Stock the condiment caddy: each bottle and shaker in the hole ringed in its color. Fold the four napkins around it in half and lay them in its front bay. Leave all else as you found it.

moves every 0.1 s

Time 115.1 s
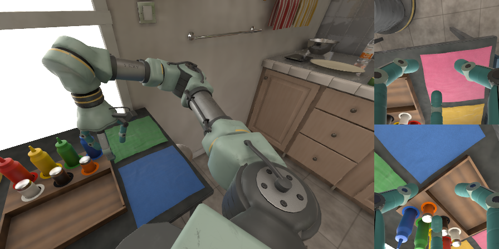C538 R444582330500600500443500418059t500462647i533519647m468519646e497546363 L376582224500600500443500418058t500537646i532481647m468481647e383544154 E445538

B500500425
B500500429
B500500434
B500500440
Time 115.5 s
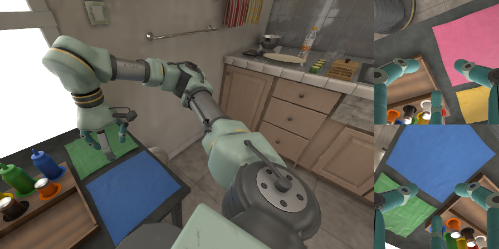C538 R444582330500600500443500418059t500462647i533519647m468519646e498546363 L376582224500600500443500418058t500537646i532481647m468481647e382544154 E445538

B500500446
B500500453
B500500461
B500500469
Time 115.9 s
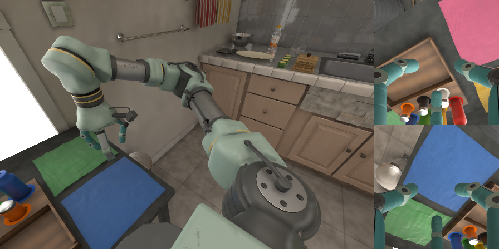C538 R444582330500600500443500418059t500462647i533519647m468519646e499546363 L376582224500600500443500418058t500537646i532481647m468481647e381544156 E445538

R501499499 B500500477
B500500485
B500500493
hold
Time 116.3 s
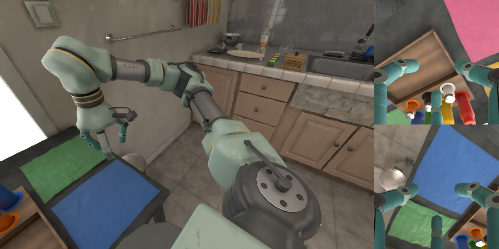C538 R444582330500600500443500418059t500462647i533519647m468519646e501546364 L376582224500600500443500418058t500537646i532481647m468481647e381544157 E445538

hold
E501501
E515504
E542509
